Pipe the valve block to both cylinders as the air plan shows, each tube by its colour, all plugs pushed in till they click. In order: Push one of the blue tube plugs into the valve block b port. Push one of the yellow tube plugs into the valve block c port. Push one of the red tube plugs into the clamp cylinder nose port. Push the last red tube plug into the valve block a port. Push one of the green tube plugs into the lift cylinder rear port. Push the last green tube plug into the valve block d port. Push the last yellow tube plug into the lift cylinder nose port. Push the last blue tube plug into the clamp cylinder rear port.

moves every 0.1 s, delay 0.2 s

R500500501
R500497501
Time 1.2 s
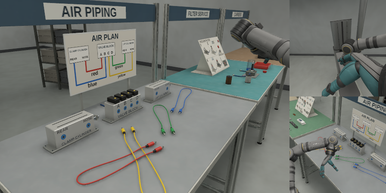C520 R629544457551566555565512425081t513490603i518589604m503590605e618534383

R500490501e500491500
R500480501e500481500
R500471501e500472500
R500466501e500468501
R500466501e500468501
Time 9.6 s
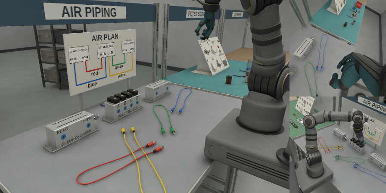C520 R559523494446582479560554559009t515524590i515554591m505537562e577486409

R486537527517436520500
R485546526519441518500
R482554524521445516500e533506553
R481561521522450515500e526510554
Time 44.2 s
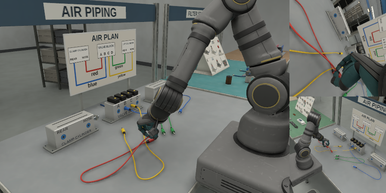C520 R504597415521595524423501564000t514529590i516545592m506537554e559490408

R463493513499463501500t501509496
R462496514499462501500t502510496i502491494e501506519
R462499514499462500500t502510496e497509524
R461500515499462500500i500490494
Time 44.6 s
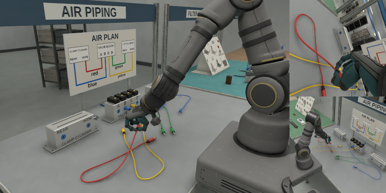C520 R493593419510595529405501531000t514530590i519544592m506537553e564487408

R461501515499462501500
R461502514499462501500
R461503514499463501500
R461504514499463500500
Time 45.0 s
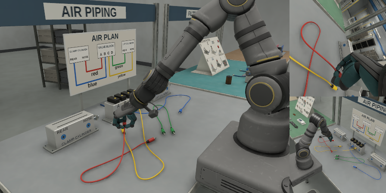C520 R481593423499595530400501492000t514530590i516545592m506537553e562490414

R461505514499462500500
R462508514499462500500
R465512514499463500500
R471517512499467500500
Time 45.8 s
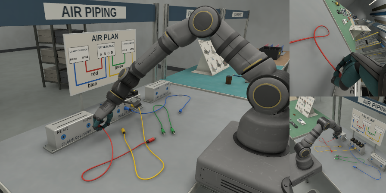C520 R460600430480596520431501428000t514530590i516545592m506537553e546505421

R490503507
R493501505t501507497i501492495m500501500
Rt501505498i501495497
R499500502
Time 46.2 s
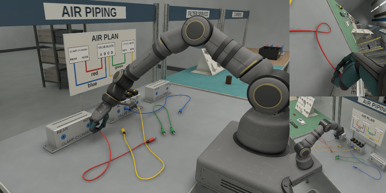C520 R456602432479596519436501424000t514530590i516545592m506537553e541512423

hold
hold
hold
hold
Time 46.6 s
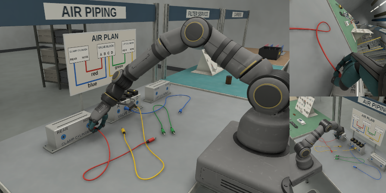C520 R455602433479596519435501424000t514529590i516545593m506538553e541513423

hold
hold
R501499500
hold
hold
R500499500
R500499500e498499496
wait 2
R500499501500503500500
R499499502499505499500
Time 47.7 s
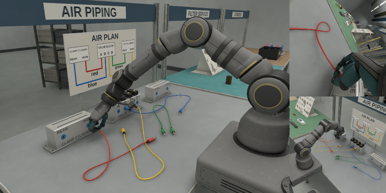C520 R455602433479596519435501424000t514529590i516545593m506538553e541512423

R498499502499505499500
R497499502
R497499503500502500500
R496499504
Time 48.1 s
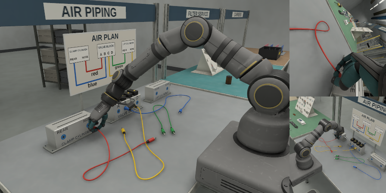C520 R455602433480596519433501426000t514529590i516545593m506538553e540512422

R495500505
R494500505
hold
hold
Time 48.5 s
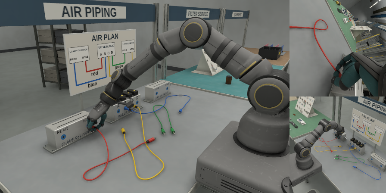C520 R454602434480596520431501427000t514529590i516545593m506538553e540513422

Rt501506497i501493496
Rt501507497
Rt501508497i501492495
Rt501509496i501491494
Rt501510495i501490493
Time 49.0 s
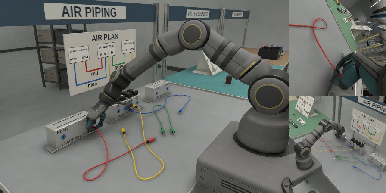C520 R453602435480596519432501427000t515529590i517545593m506538553e539514422

R498500504
R496500507
R494500509
R493500510
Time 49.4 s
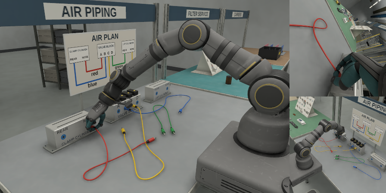C520 R453602434480596519432501427000t515530590i516545592m506538553e539514422

R493499510
R492499511
hold
R494499509
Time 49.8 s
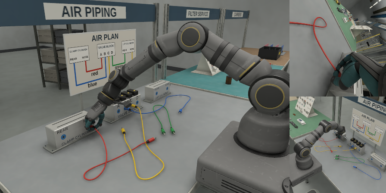C520 R451602436481596519432501427000t516530590i516545592m506538553e538516422

hold
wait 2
R499499504
R501498502
R503498500
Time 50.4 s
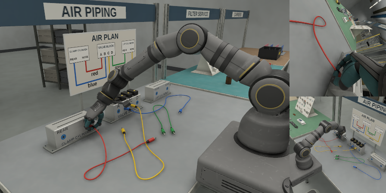C520 R451602436481596519432501427000t515529590i516545592m506538553e537517422

R504498499
hold
R503498499
hold
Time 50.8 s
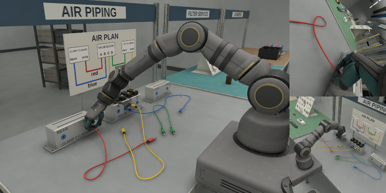C520 R451602436480596520432501427000t515530590i516545592m506538553e538516422

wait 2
R501499500i502490494
Rt501506497i501495496m500499502
R501498500t501499500i500503499m500500505
R501496500t501494501i499510499m500499508
R504490498t501493502i499510500m500499505
R508484495t500494500i499508500m499500504
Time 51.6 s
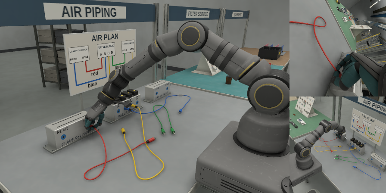C520 R452602436480596520431501427000t514530590i515546592m506538555e538515422

R515480493500504500500t500498499i500503500m499500503
R522480490500509500500
R529482489500518500500i500499500
R535485488500526501500
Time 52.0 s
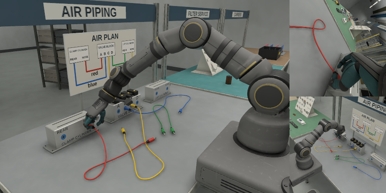C520 R453599435480596520431501428011t515523591i515556592m505537561e540512421

R541489490501534501500
R547493492501539501500
R551497495501543500500
R554500498502544499500
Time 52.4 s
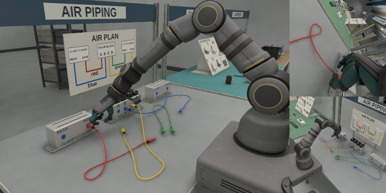C520 R462594432484596524417500445010t515523590i515556592m505537562e549500418

R555503500502545499500
R555504501502545499500
R554506502502545499500
R553507503502545499500
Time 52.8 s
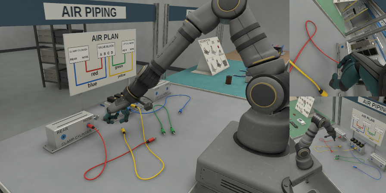C520 R477593430496596529401500486010t515523590i515556592m505537562e560492417

R551511504502545499500e502495490
R549515504502544499500
R542520503502542499500
R535523502502537499500
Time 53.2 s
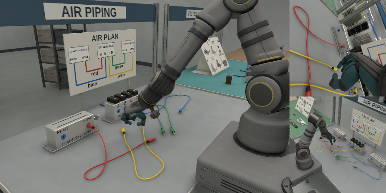C520 R493595431510595529405500532010t515523590i515556592m505537562e564489412

R525522502502530499500
R518519502501523499500
R511512502
R506507501500508499500
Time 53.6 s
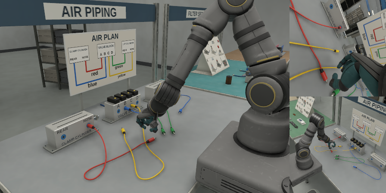C520 R506601431522595525425500566010t515523590i515556592m505537562e560491414

hold
hold
hold
hold
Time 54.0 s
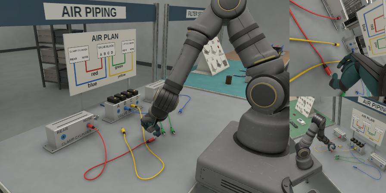C520 R508604431525594522434500575010t515523590i515556592m505537562e557494416

R500507501
R501514501
R501519501500501500500
R501519501
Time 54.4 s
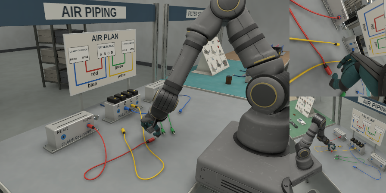C520 R508605431526594522434500575010t515523590i515556592m505537562e557494416

R501516501
R500512500
R497508498
R494504495
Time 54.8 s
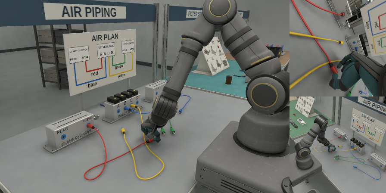C520 R509610431526594522435500576010t515523590i515556592m505537562e553498419

R492501493
R491500492
R491500492
R491500492
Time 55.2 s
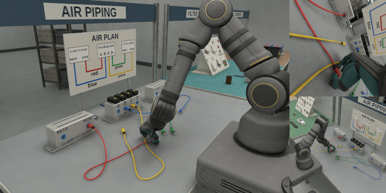C520 R507612430526594522435500576010t515523590i515556592m505537562e551500420

R492500494
R495500496
hold
hold
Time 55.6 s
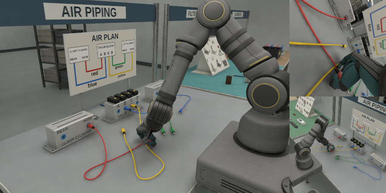C520 R504612428526594522435500576010t515523590i515556592m505537562e549501419

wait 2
Rt500504501i501495500
hold
Rt500504500i501495500
Ri500495500
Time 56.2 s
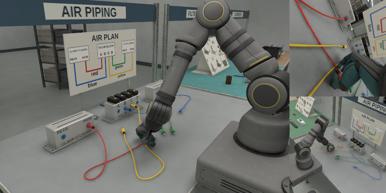C520 R504612427526594522435500576009t515524590i515555592m505537562e549501419

Ri500495500
Rt500501500i500495500
Rt500502500i501495500
Rt500503500i501495500
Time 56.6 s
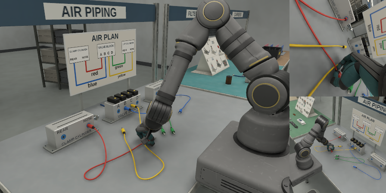C520 R504612427526594522435500576003t515528590i515550592m505537562e549501419

Rt500501500i500499500
Rt500503499i500496498m500500499
Rt500507496i501492495m500500497
Rt501510495i502490494
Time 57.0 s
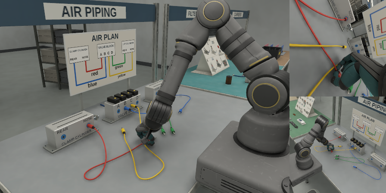C520 R504612427526594522435500576000t515529591i516547592m505537562e549501419

Rt501508496i502492495m500500497
Rt501504498i501495497m500500497
Ri500495498
Rt501504498i500494497m500500497
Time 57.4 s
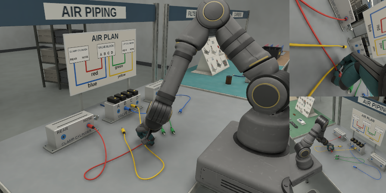C520 R504612427526594522435500576000t514531590i516546591m505537559e549501419

Rt501503499i501495498
Rm500500498
Rm500500498
Rt500505498
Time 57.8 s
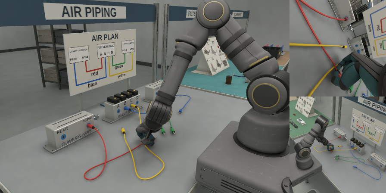C520 R504612427526594522435500576000t515530590i516546592m505537556e549501419

R500497500t501507497i501493496m500501498
R500492500i501492496
R500484501500498499500i501493496
R502476502500495498500t500504499i500495498e520483494
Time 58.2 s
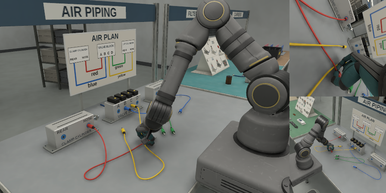C520 R504612427526594522435500576000t515530590i516546592m505537554e549501419

R506472508499488497500
R514470518498481495500t500504498
R521471529498474494500t501505498i501495497
R528475537498469492500
